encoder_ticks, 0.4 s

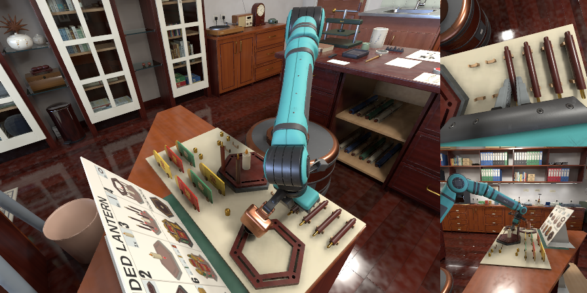R joints -23 29 85 14 86 32, 752 354 28, -42 9 -91, 21 98 0, 13. Base. Camera 1198 474 546, -59 -55 -58, -65 76 -5
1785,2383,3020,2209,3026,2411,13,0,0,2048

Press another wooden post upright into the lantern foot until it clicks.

1777,2340,3031,2171,2981,2432,0,0,0,2048
